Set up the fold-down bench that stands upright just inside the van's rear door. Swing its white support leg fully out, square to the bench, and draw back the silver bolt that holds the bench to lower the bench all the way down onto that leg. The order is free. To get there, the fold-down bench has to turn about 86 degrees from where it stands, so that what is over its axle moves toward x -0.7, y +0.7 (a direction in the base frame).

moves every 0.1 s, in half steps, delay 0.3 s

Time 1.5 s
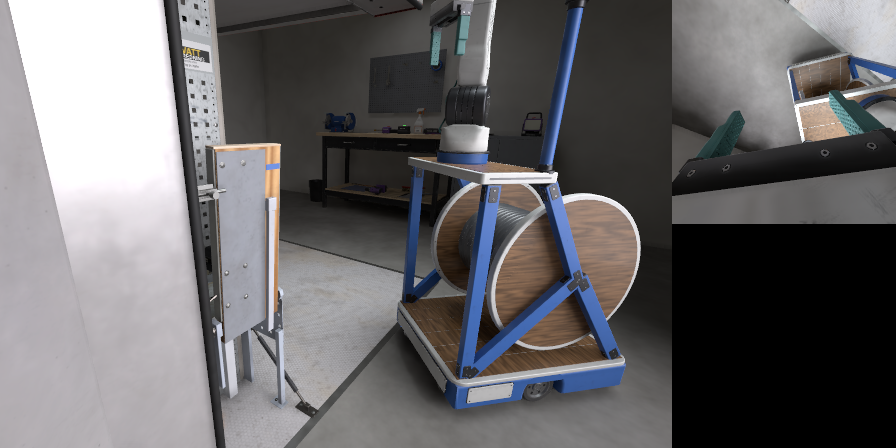C517 R566460460500600500483500598110

hold
R490514498503496500500
R475534495507488499495
R460558492513478497500
R447574489517472496491
R443584487517468496500
R442588488517468496487
R441588491519468498500
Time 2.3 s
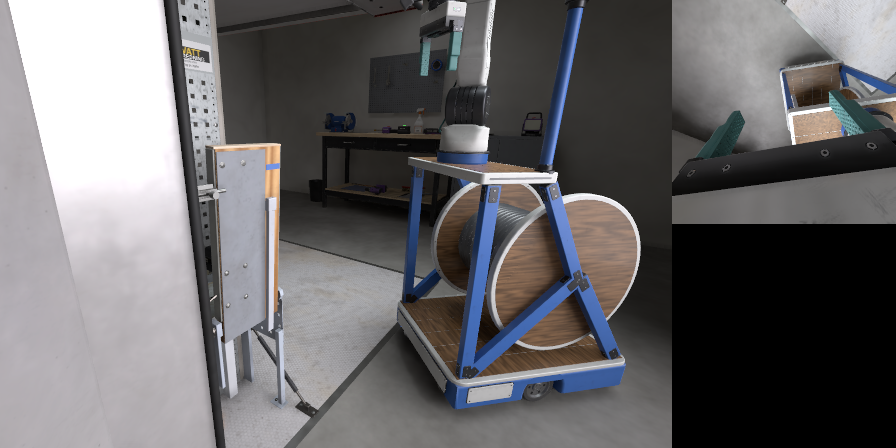C517 R558472458501600509468492594110

R441588491519468498497
R442588493520468496500
R441590494520468496496
R441590494517468496500
R444588494517468496497
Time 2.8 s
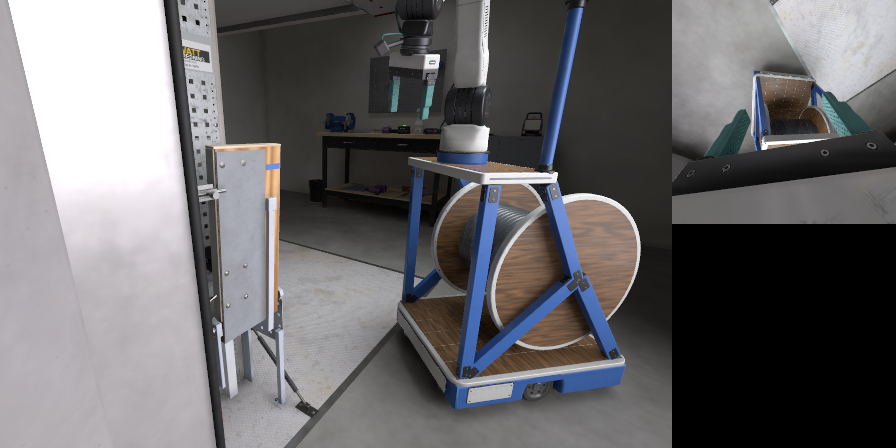C517 R542496456500596528441478577094

R444588494519468498500
R445590496519466498496
R443590497517466496500
R445590499517468496497
R445590499519468498500
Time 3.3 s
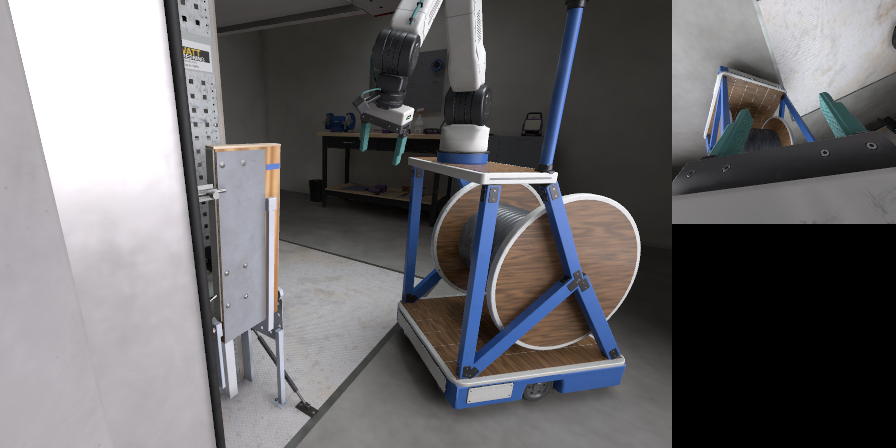C517 R526521454493590543419469550083

R448590499517468499496
R446592500517468499500
R446592500519468498497
R447592502519466498500
R447590502517466496496
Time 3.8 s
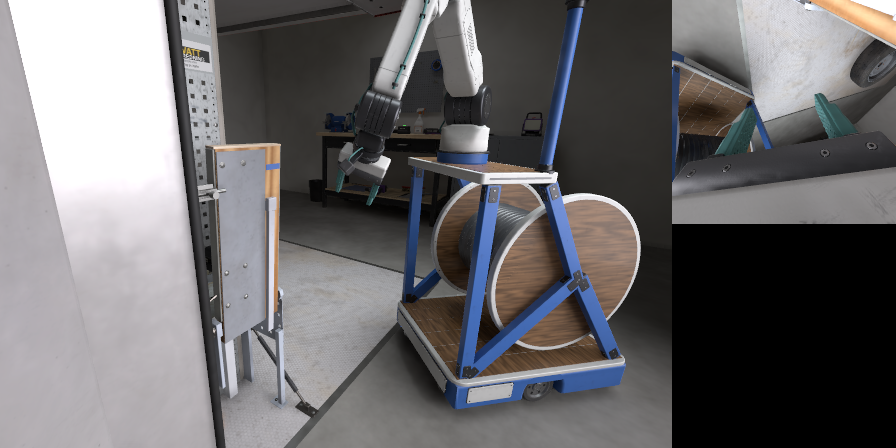C517 R511547454481582555407467518076

R447592502517468496500
R448594503519468498497
R451594503519466498500
R451594503519466498496
R451594503517468496500
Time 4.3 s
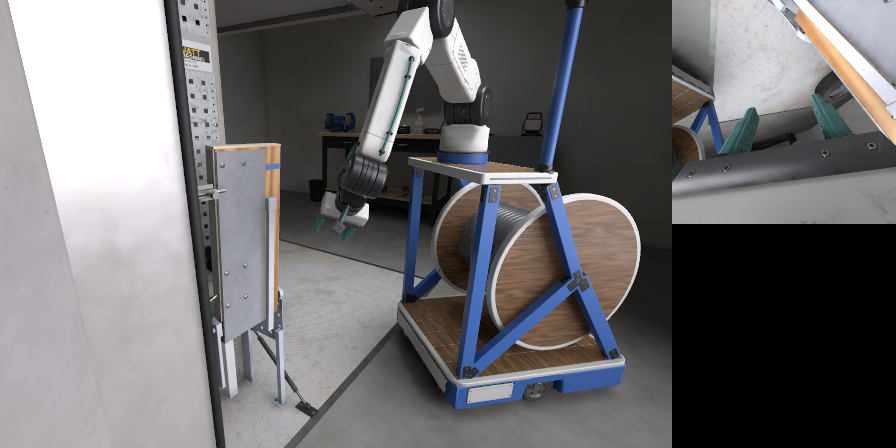C517 R498570455468573560406470486066

R451594506517468496497
R452594508517468499500
R454596507517466499496
R454596507517466496500
R455596508517468496497
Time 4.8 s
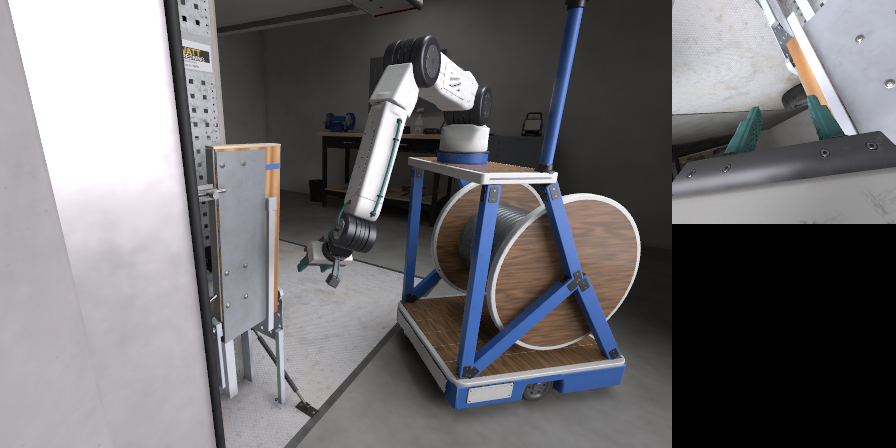C517 R483599457450563560415481450059

R455596508517468496500
R456594510516468497500
R464580506514472499500
R473562504512478498500
R483536504507486499500
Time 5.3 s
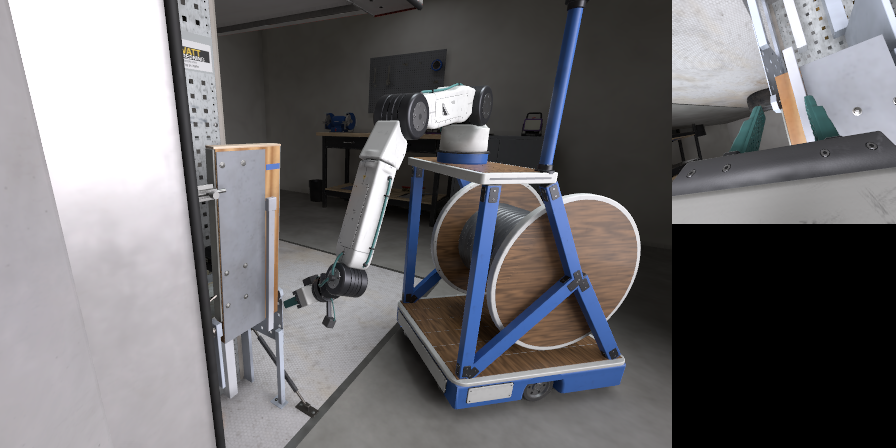C517 R471626460436555553434495425052

R493514501501494502497
R499500498498498501497
R500498500500500500497
R500498500500500500497
hold
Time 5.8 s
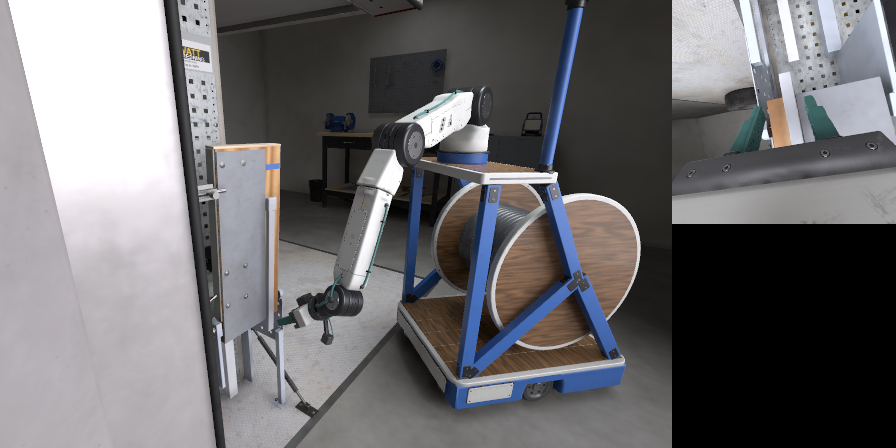C517 R467635460430553549443500418052

hold
R500500500
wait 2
R484512508
R467524519
R454534529
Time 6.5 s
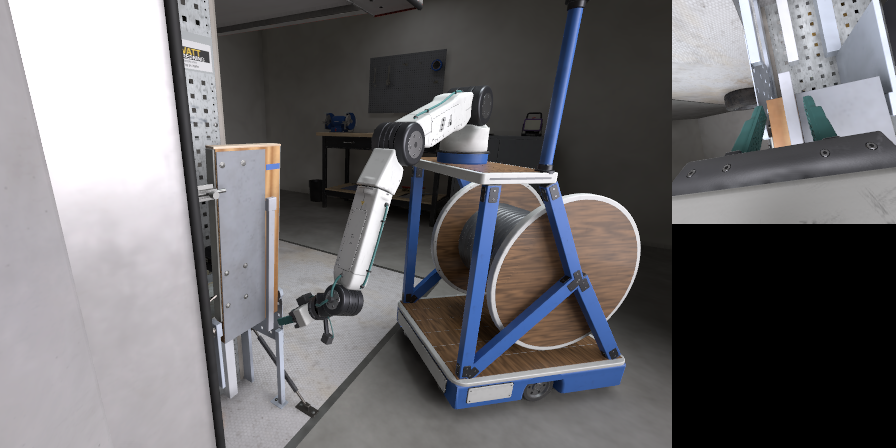C517 R467635460430553549443500418049

R447540533500500500496
R448540532
R456532528500498500495
R466524522
R477518516
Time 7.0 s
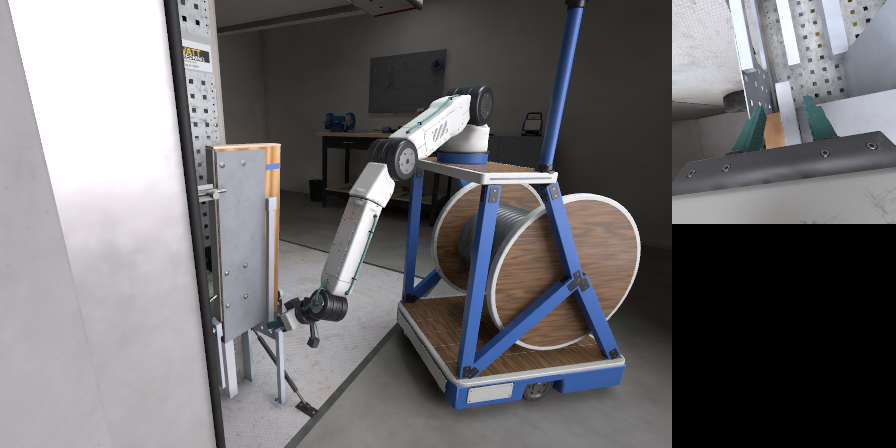C517 R455644468431553549442500418049

R488510510
hold
hold
R502500499500500500460
R500500500500500500460
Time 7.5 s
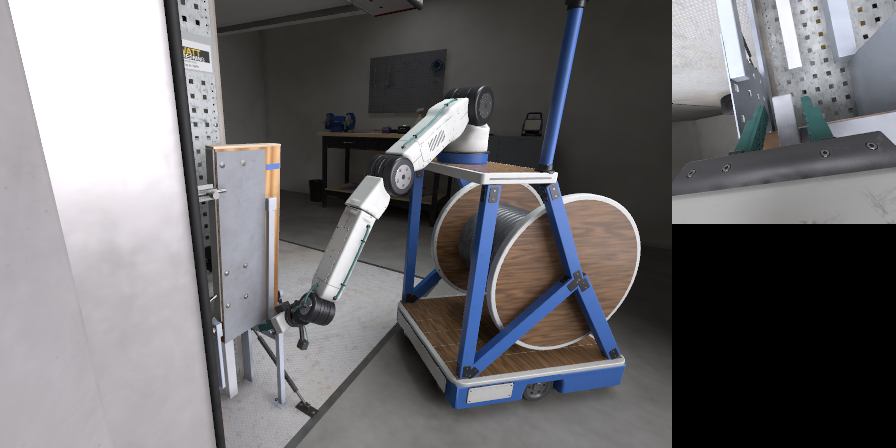C517 R449648472430553549443500418044

R503500503500500500479
hold
R506500501
R523502487496500495500
R547502472494500492500
R570500456493500488500
R585496446491500486500
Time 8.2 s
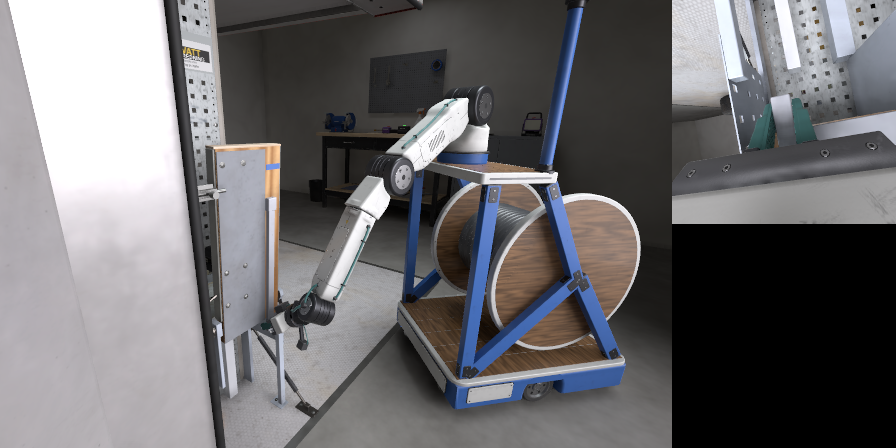C517 R450648471431553548443500418022

R591490441490500485500
R591484441490500485500
R591476441490500485500
R590470442490500485500
R588464444490500485500
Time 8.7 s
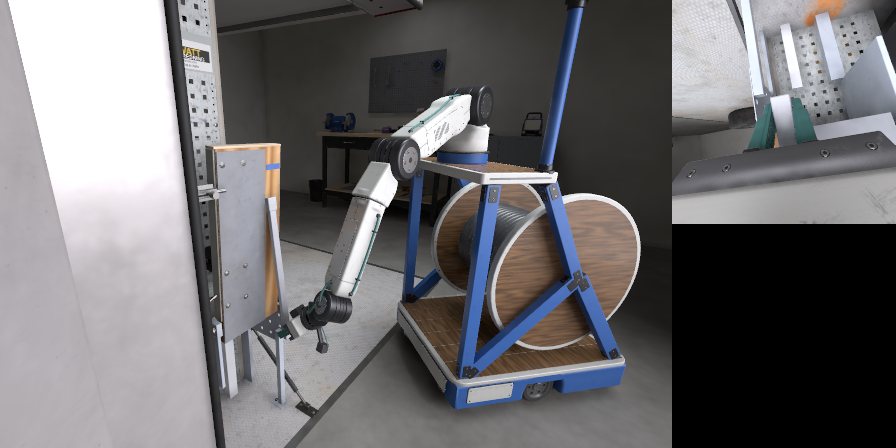C517 R466648459438566543443500418022

R587458445490500485500
R584452448491500486500
R581448450491500486500
R579442451490500485500
R575436452490500485500
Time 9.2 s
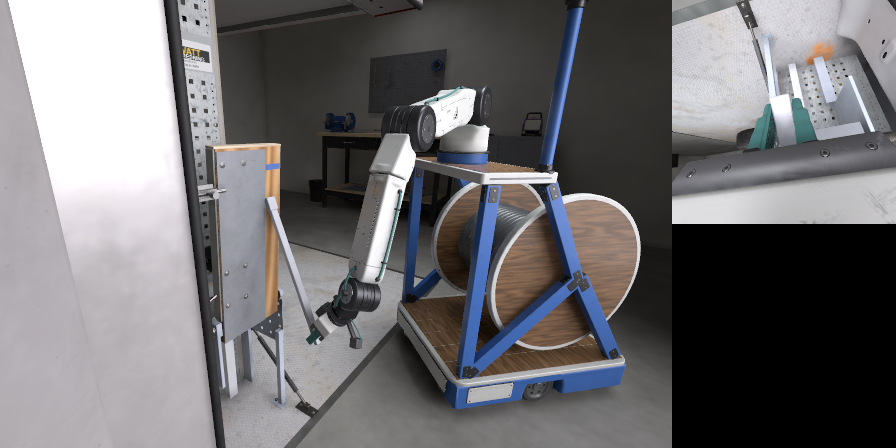C517 R489641443450580535443500418022

R572432455491500486500
R568426457491500486500
R565416460490500485500
R561412464490500485500
R556410467491500486500
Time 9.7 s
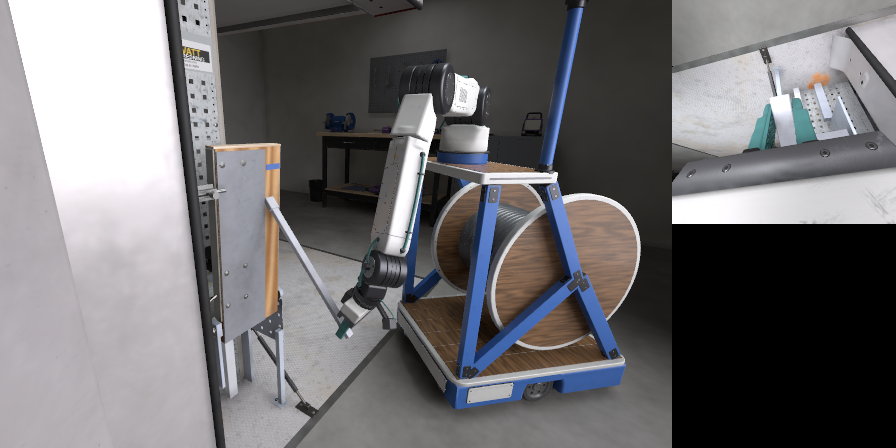C517 R509625429464590525443500418022

R550410470491500486500
R545406473491500486500
R542402476491500486500
R538398480490500485500
R533398484490500485500
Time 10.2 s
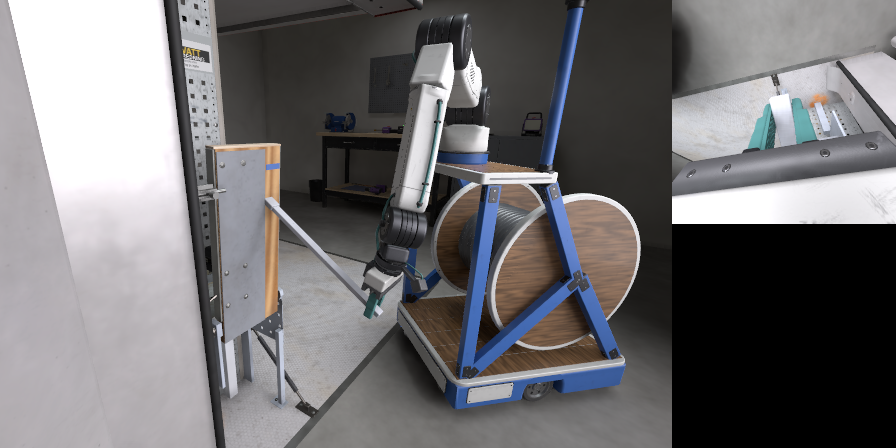C517 R526601417481597514443500418022

R526400487491500486500
R519406492493500488500
R515426496494500492500
R507444499496500495500
R506456501497500497500
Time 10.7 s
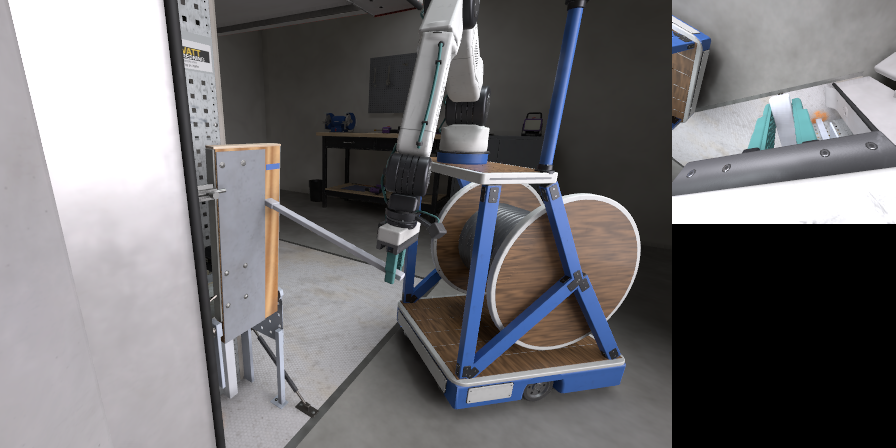C517 R535577412495600504443500418022

R504460502497500497500
R504464502497500497500
R503472503497500497528
R503486503
hold
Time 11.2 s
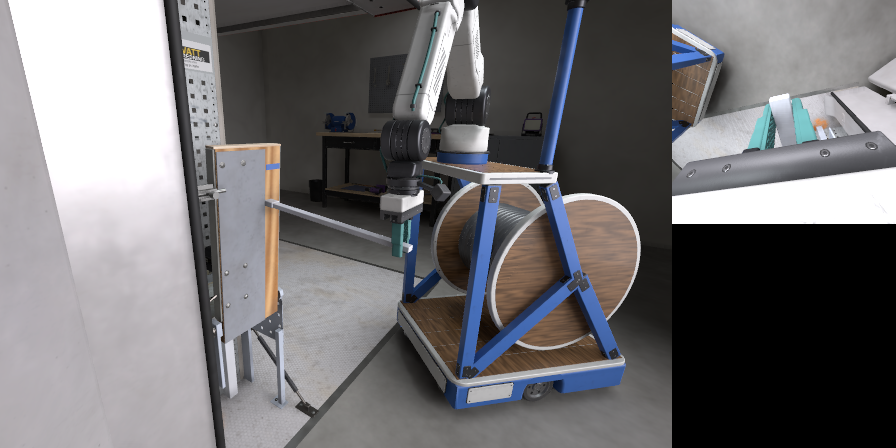C517 R537563410502600498443500418022

R503486503
hold
hold
hold
R500500500
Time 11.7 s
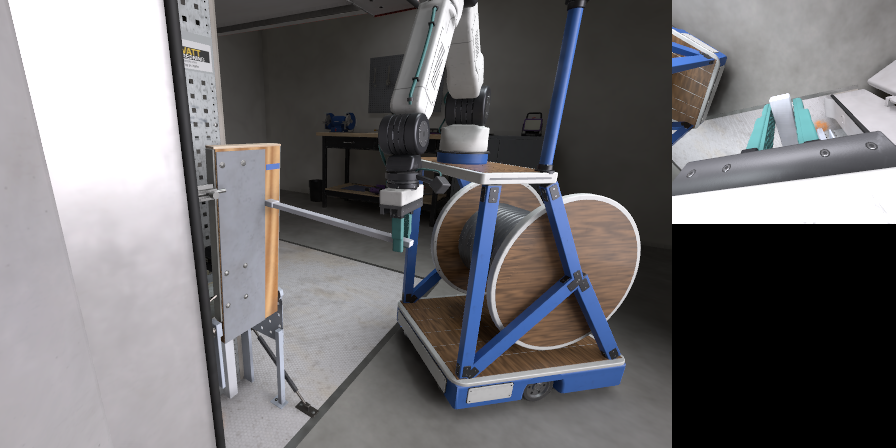C517 R538560410504600497443500418039

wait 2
R491478505
R480452511500500500497
R467432516500506503500
R454426517498512507500
R443438513493520511500
R439458508491528515489
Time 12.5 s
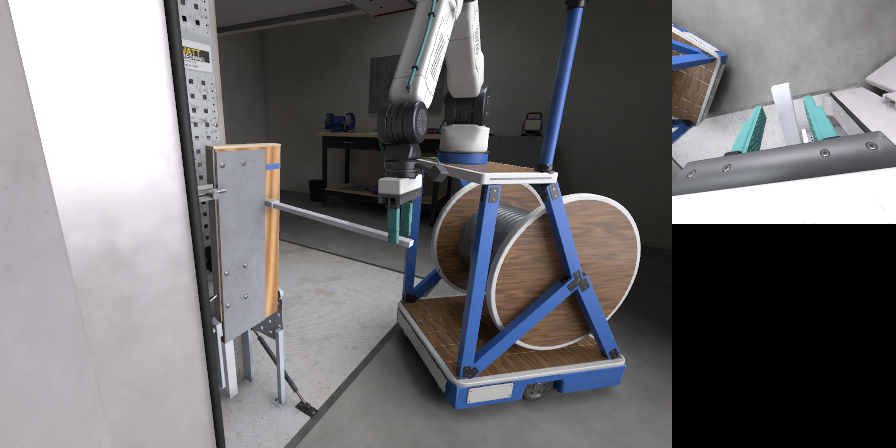C517 R535552412503600497442499418050

R438468506493532516500
R441470507493530516495
R438472506491530518500
R438474506491530518496
R441478507490530516500
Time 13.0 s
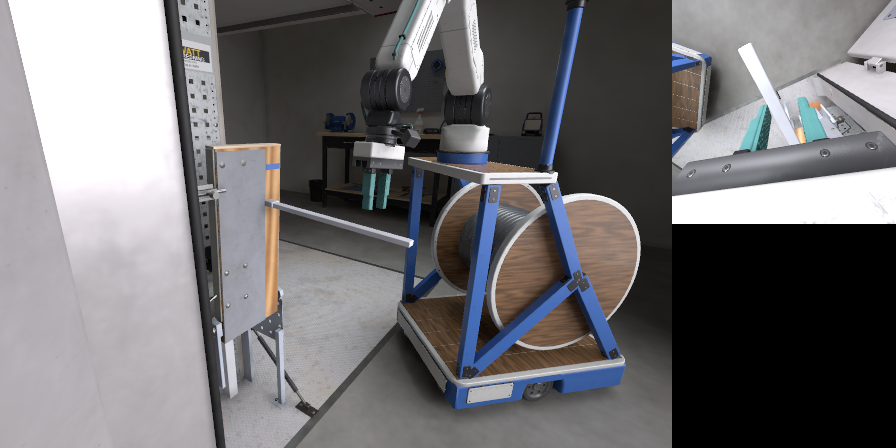C517 R519538415490599491426487435031

R441480507490530516496
R439482508493530516500
R439484508493530516497
R439486508491530518500
R439486508491532518496
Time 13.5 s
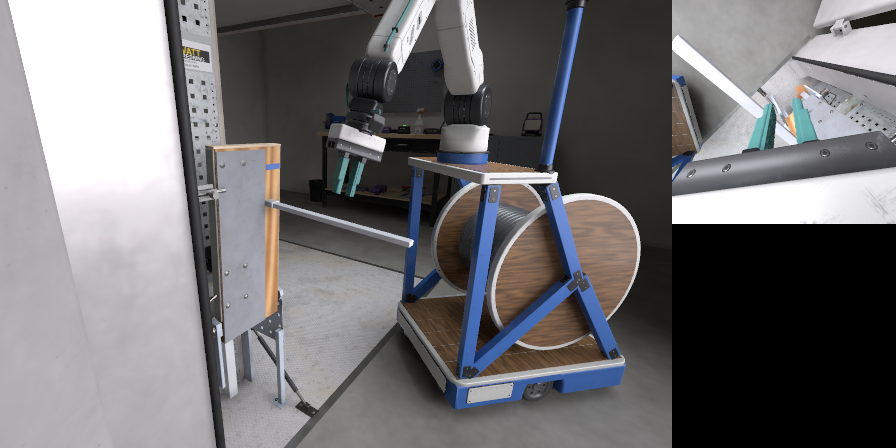C517 R504532417474596488414471457023

R439486508490532516500
R439484508490530516496
R441484509491530518500
R441486509491532518500
R442486511493532516500
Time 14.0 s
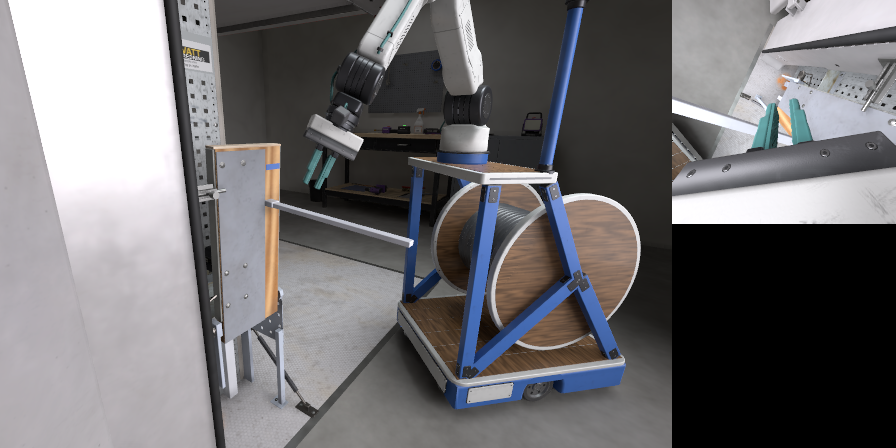C517 R485528419455589491412454489012

R439484511493530516496
R441484509491530518500
R442486511491530518494
R444486510490530516500
R445488511491528515500
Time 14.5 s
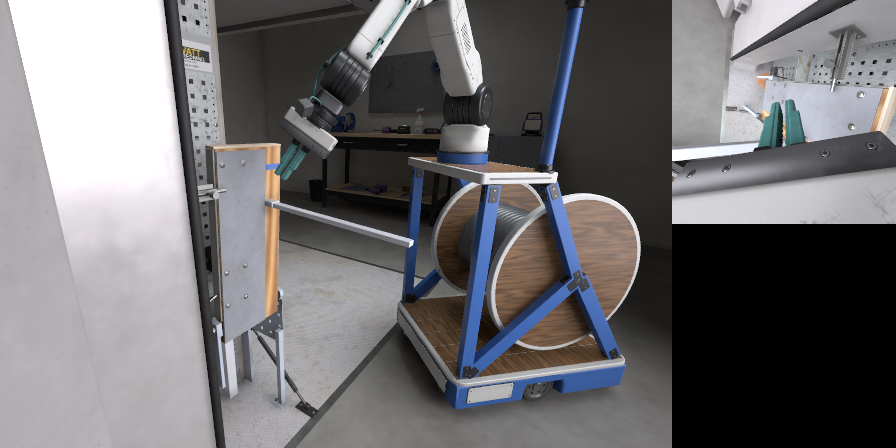C517 R469524422440580500421441518006

R456488510493524513500
R469492507495516509500
R484494503498508504500
hold
hold
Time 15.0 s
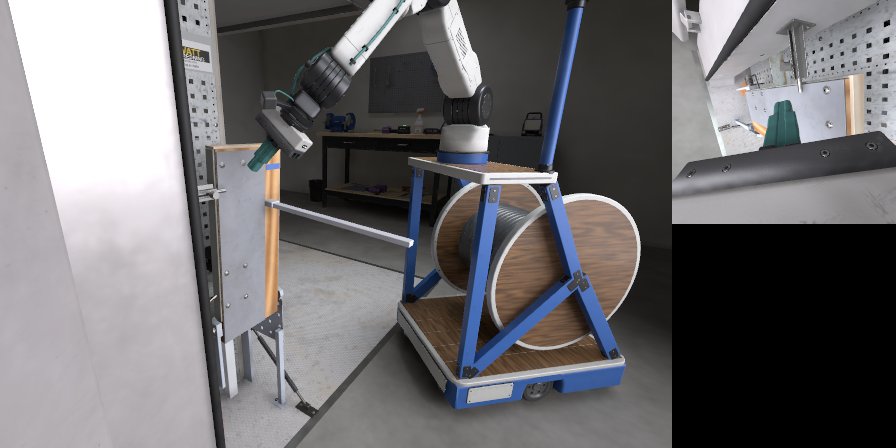C517 R455521425431572511437434541000

hold
R484518503
R465536505
R452548508
R451548509
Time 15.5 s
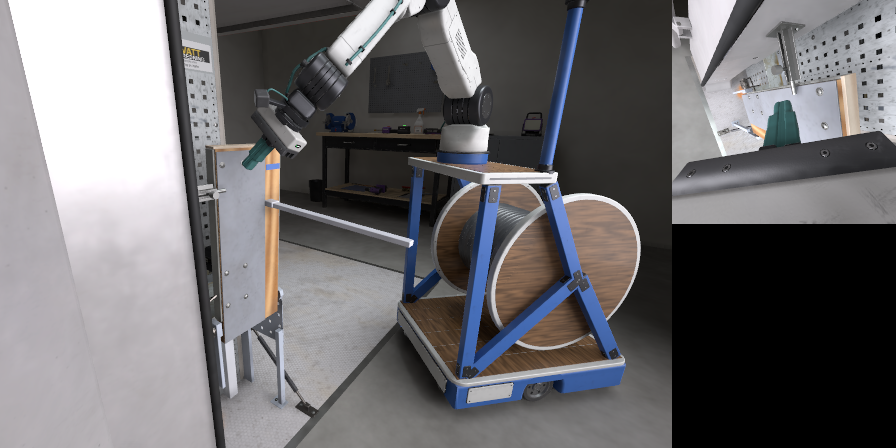C517 R452521425431571512439433542000

R458542508
R468530502
R473520496
R476514489
R478506479
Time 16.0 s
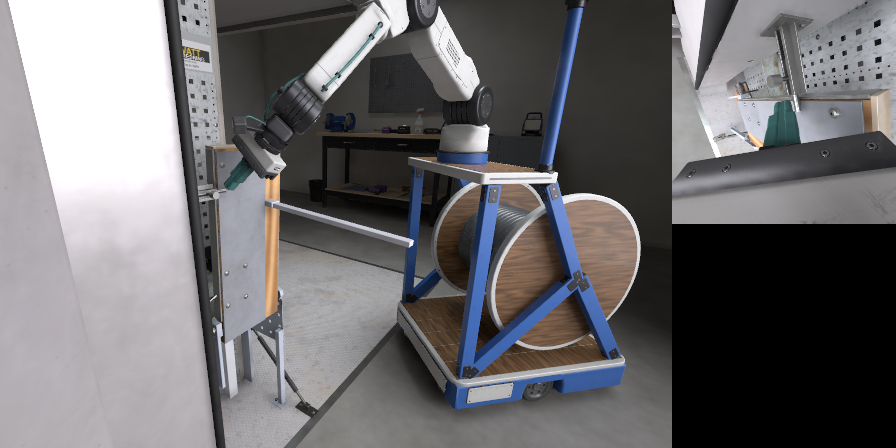C517 R442532427431571512439433542000

R481502474
R480500470
R479500468
R479500468
R479500471
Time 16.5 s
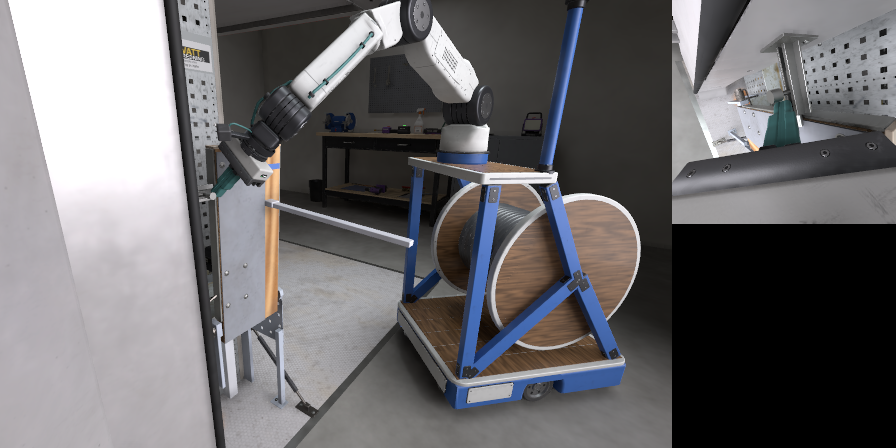C517 R436535423431571513439433542000

R486500480
hold
hold
R514488501497498503511
R536472512497498503535
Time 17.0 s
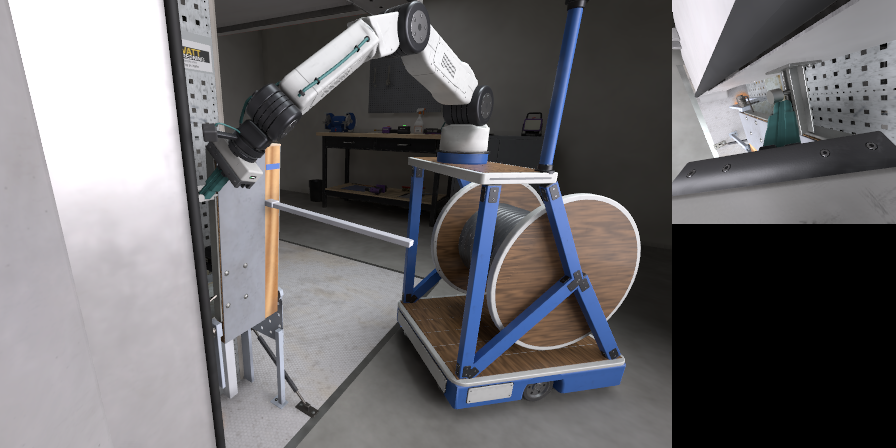C517 R432535418431571514439433542000

R554452531503502500500
R562442548506506498540
R561432559509510495540
R554432567512514493540
R549434573514516491538
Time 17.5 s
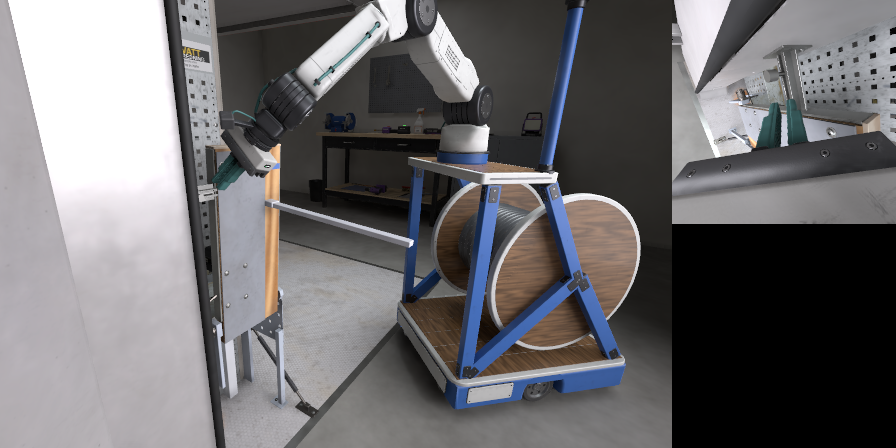C517 R441528422431571515439432542025

R546440579515516493516
R541456588515514493500
R531480596514514491500
R512506591511510494500
R491530577507508497500
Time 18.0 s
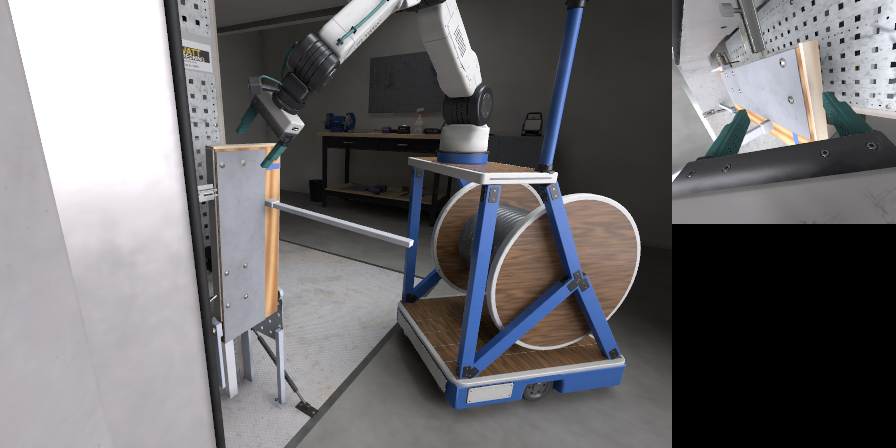C517 R456510444439572532441431542095

R474542554
R468548536
R480546516
R497540503500500500494
R518524488
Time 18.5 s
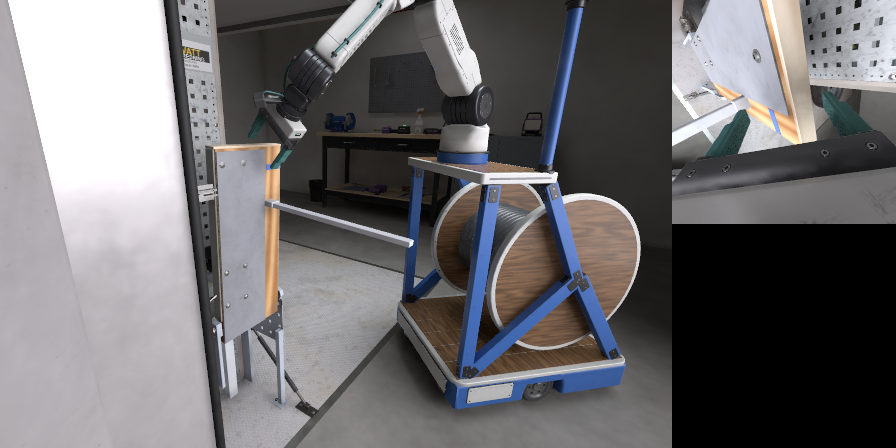C517 R454516462443572540441431541095

R537514475501500502479
R560516459
R575518449500500500467
R584534445502500499500
R581544444500500497493
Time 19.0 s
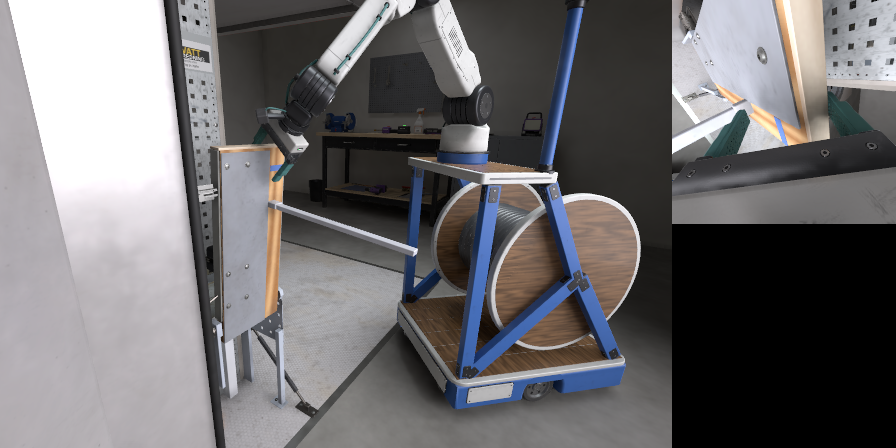C517 R459522458441570541443429541075

R581550444
R580556446497498497497
R580548446500498500500
R578548447
R575552449500500500500
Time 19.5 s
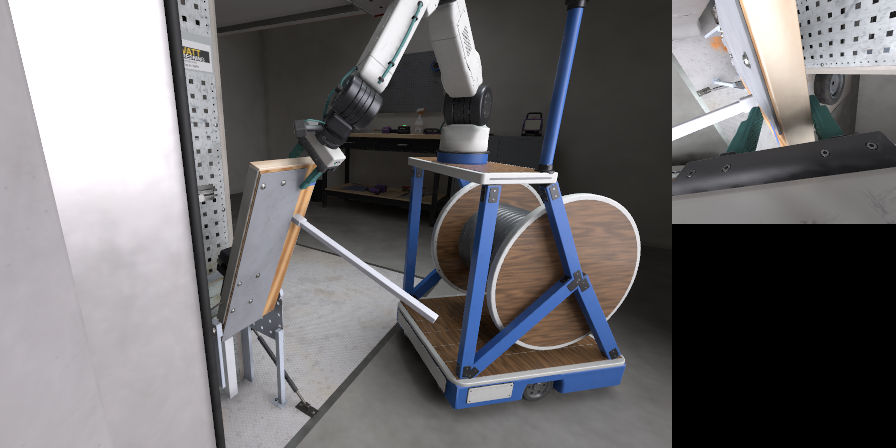C517 R482531442441569542443428540056

R573556451501500502500
R571562450
R567564453501500502500
R563568457
R561572458500500503500
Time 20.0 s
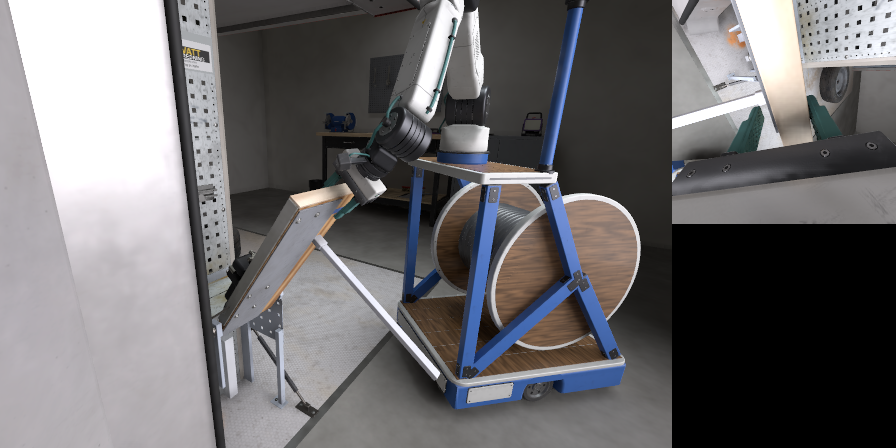C517 R502546428440568542444427539056

R558576461
R557578462501500502500
R552580466
R550584467501498502500
R546586468501498502500
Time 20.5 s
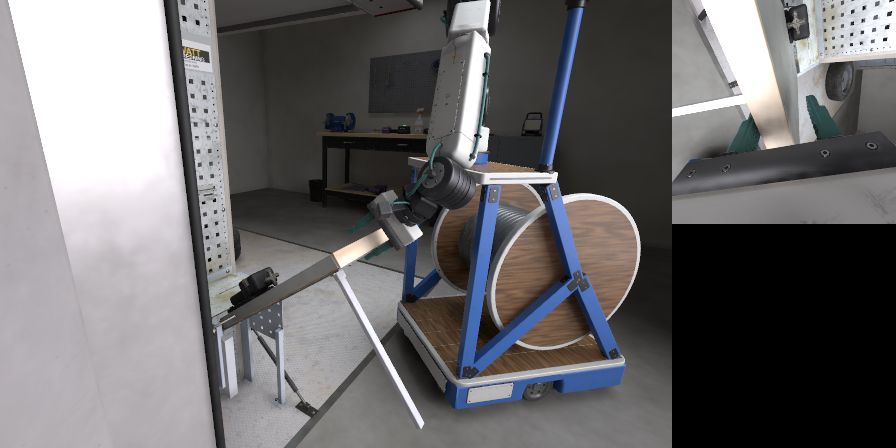C517 R518566417439566543446425538056

R541590472501500502500
R537592475501500502500
R534594478
R530596480500500503500
R526598484
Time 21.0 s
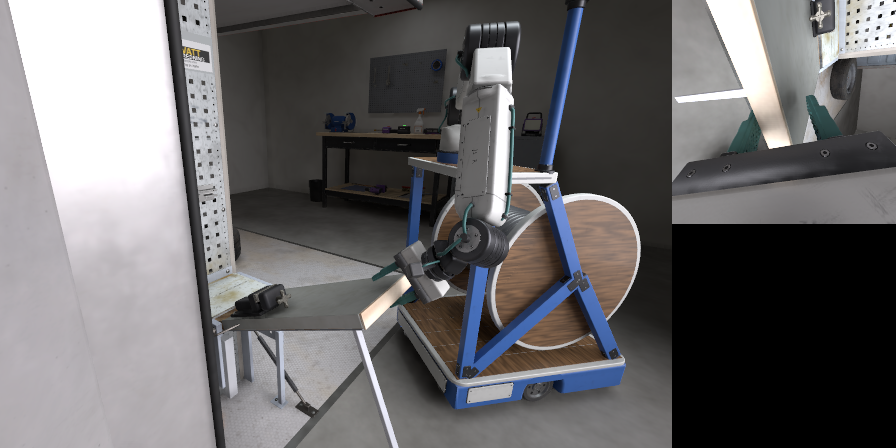C517 R530591408437564544448423536056

R520596486501498502500
R514590489
R511570494
R506548498500500500500
R503534497
